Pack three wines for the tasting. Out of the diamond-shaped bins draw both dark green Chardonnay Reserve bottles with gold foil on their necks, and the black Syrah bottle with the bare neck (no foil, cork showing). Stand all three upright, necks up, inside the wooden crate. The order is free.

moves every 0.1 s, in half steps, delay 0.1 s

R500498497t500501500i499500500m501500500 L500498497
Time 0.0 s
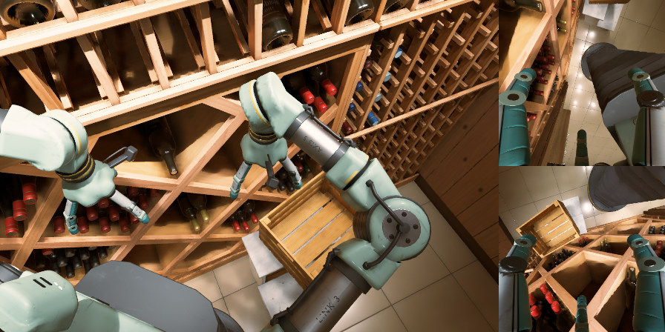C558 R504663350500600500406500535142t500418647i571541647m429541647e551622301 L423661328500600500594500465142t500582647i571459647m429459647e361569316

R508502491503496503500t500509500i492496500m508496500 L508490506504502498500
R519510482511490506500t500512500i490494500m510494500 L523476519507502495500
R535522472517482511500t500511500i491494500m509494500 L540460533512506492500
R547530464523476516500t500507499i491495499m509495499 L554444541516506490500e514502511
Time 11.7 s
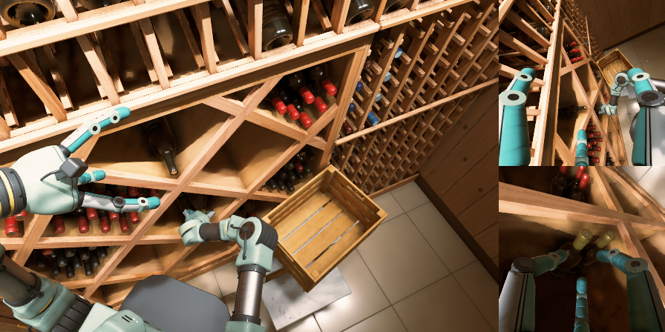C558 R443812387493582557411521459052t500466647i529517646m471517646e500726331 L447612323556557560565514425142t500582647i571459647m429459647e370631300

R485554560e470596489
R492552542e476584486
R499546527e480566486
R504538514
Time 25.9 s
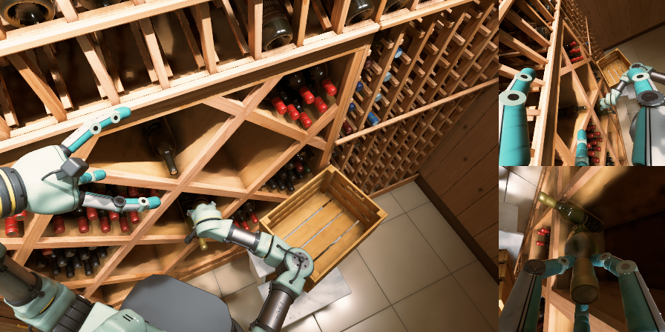C558 R452779375477584549466446577021t500481645i518512647m487507645e528745318 L447612323556557560565514425142t500582647i571459647m429459647e370630300

R503492497
hold
R501490496
R506484487494500498500
R508476478485500493500
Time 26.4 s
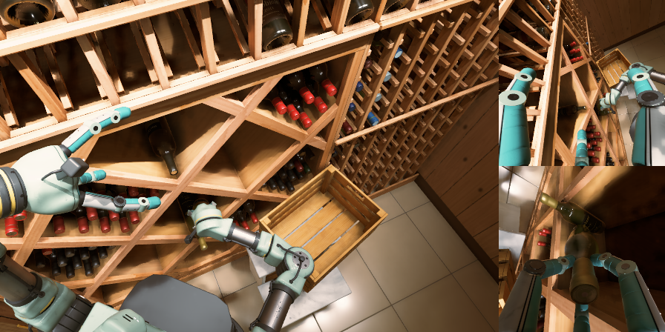C558 R453779374478585548465447578021t500481645i518512647m487507645e528744319 L447612323556557560565514425142t500582647i571459647m429459647e370631300

R510464475478500490500
R508454478476500488500t501521489i470478476m523490485
R504442485476500488500
R502436491478500490500
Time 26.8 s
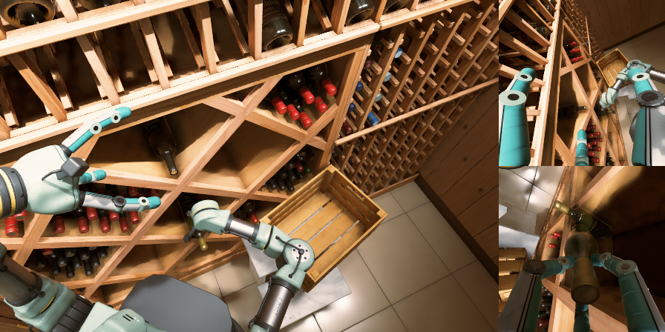C558 R454773371484592535462462584021t500481645i518512647m487508645e527732323 L447612323556557560565514425142t500582647i571459647m429459647e370630300

R506430487478500490500
R512430476478500490500
R517430463476500488500
R525430453475500490500t501520490i469479476m522488484
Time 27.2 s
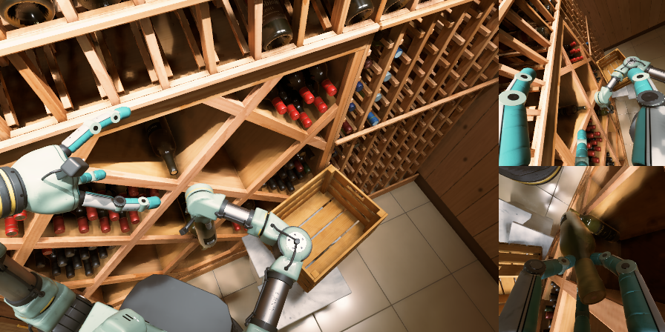C558 R456763367491598520460478589021t500481645i520511647m488508645e524716325 L447612323556557560565514425142t500582647i571459647m429459647e370630300

R537422451475504490500
R550414453476508491500t501521489i467479474m520490486e522420479
R565404465482514493500e532420470
R576398476488518496500t501522488m520491487e539422462
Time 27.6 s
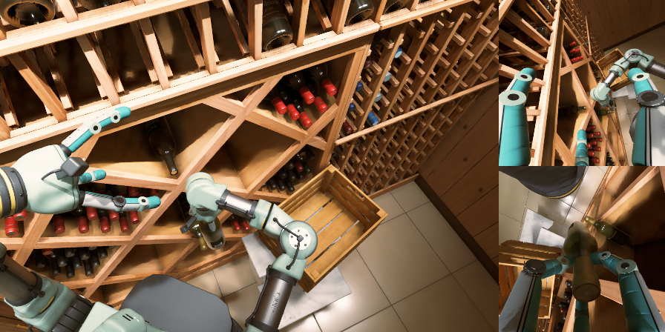C558 R464750359497600506462493592021t500480645i520510647m488507644e527701322 L447612323556557560565514425142t500582647i571459647m429459647e370630300

R585392487493520497500t501522489i467479475e543418453
R590394490494522498500t501521488i468479475e544424448
R596402493494524498500t501521489e543432447
R603414493496524499500t501521488m520492487e543444447
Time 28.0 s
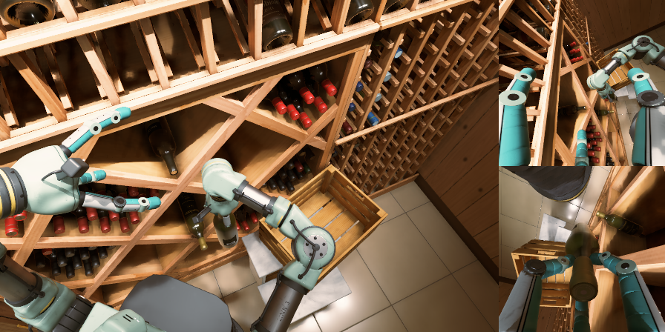C558 R480733357499600502475498597021t500480646i519511647m488507644e535688313 L447612323556557560565514425142t500582647i571459647m429459647e370630300

R614436499496522499500t501522488m519492488e547464448
R623458504497520500500t501521488e550486453
R626478509498520499500t501521489e550502458
R629486512498520499500t501521489e546510462
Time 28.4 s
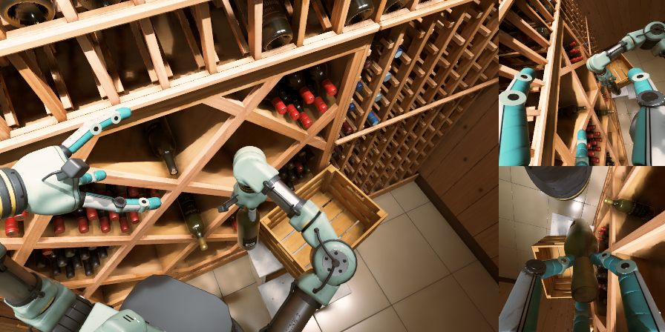C558 R501726358499600500488500599021t500481645i519511647m488507645e544684304 L447612323556557560565514425142t500582647i571459647m429459647e370630300

R629490512500520497500t501521489i469479476e540512466
R628490511501520498500t501521488i468479475e537514470
R626490509501520498500t501522488i468479474e530514475
R625490511500520500500t501522488m518493489e522514482
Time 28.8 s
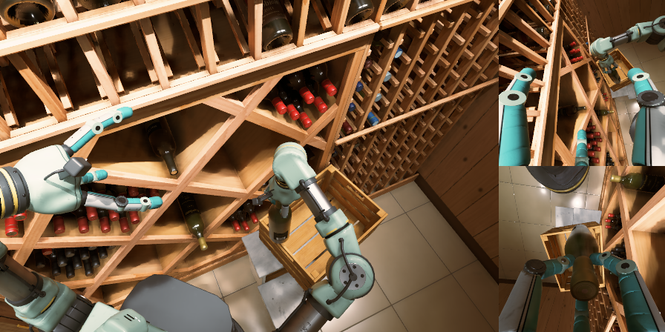C558 R525726360499600500501500600021t500480646i519511647m488507644e552687298 L448612323556557560565514425142t500582647i571459647m429459647e370630300

R626490512500518500500t501522488i468479475e514512489
R626490512498518499500t501522489i469479476e505512497
R626490512500520497500t501522489e498512506
R624490512501520498500t502521488e490512515
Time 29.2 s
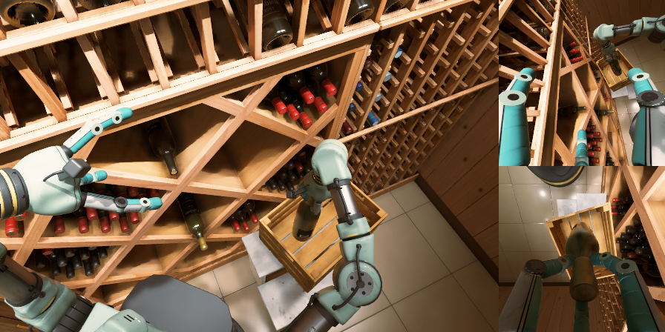C558 R549726363499600500513501599021t500481646i519511647m488507644e554689296 L448612323556557560565514425142t500582647i571459647m429459647e369630300

R618488510501518498500t502521488e477508528
R611488510501516498500t502521489m517493490e462504541
R586488508500514497500t502521489e450500549
R562488506500510497500t502521488m517494490e440496555
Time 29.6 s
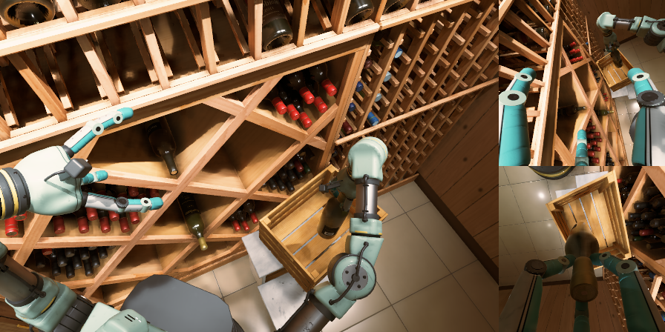C558 R570726365499600500523500597021t500481646i519511647m487507645e550691302 L448612323556557560565514425142t500582647i571459647m429459647e369630300

R540488504501506498500t502521488i470479476e427490559
R521490499501504498500t502521489i470479477e433490548
Rt502521488i469478475e455492530
Rt502521488
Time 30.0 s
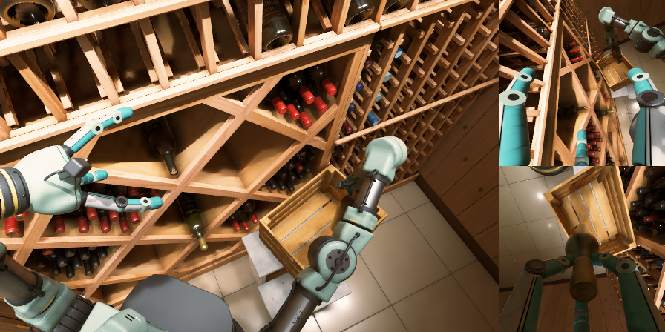C558 R577726366499600500527500596021t500481646i519511647m487507645e541690310 L448612323556557560565514425142t500582647i571459647m429459647e369630300

Rt502521488i470478476
Rt502521488m518494490
Rt502521488i469478475
Rt502521488
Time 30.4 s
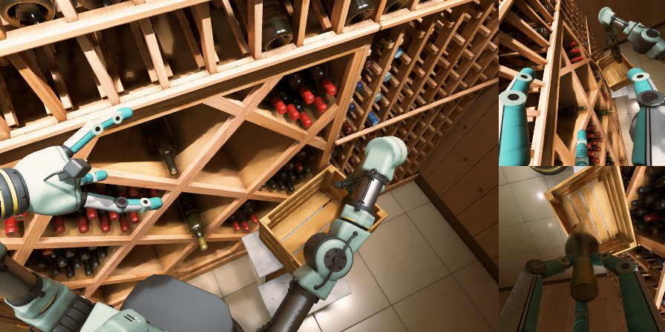C558 R577726367499600500527500596021t500481646i519511647m487507645e540689310 L448612323556557560565514425142t500582647i571459647m429459647e369630300

Rt502521488
Rt502521488
Rt502521488
Rt502521488
